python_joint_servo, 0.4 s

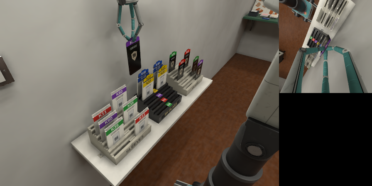R joints 105 29 -91 104 102 -98 75, 551 -79 445, -1 -10 -99, 100 -1 0, 0, tips 0 -7 199, 4 3 199, -4 3 199. Torso joints 473. Base. Camera 65 448 698, 51 -61 -60, -76 -65 0
arm.servo_j([1.830, 0.508, -1.595, 1.811, 1.786, -1.719, 1.309])
arm.gripper.move(0.000)
arm.move_thumb(0.000, -0.007, 0.199)
arm.move_index(0.004, 0.003, 0.199)
arm.move_middle(-0.004, 0.003, 0.199)
torso.move(0.473)
base.move(0.000, 0.000, 0.000)

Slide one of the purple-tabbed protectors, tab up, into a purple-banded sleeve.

arm.servo_j([1.797, 0.273, -1.607, 1.659, 1.765, -1.679, 1.383])
arm.gripper.move(0.011)
arm.move_thumb(0.000, 0.007, 0.194)
arm.move_index(-0.012, -0.007, 0.192)
arm.move_middle(0.011, -0.006, 0.192)
